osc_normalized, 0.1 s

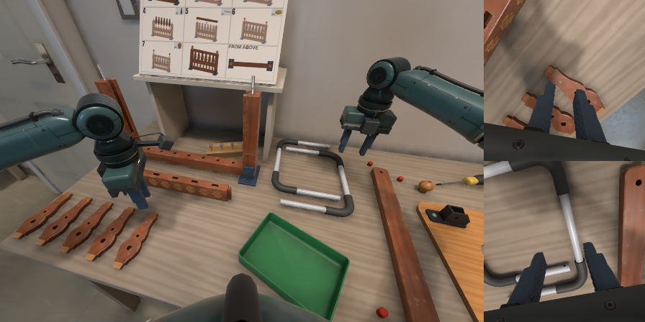R 559 -323 130, 0 0 -100, -26 -97 0, 46. L 396 230 107, -1 0 -100, -97 -23 1, 23. Base. Head 0 40. Camera 114 0 458, 77 0 -64, 0 -100 0

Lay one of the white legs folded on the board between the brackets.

[0.000, 0.000, 0.000, 0.000, 0.000, 0.000, 0.16, 0.000, 0.000, 0.000, 0.000, 0.000, 0.000, 0.57, 0.005, 0.035, 0.007, 0.000, 0.000]
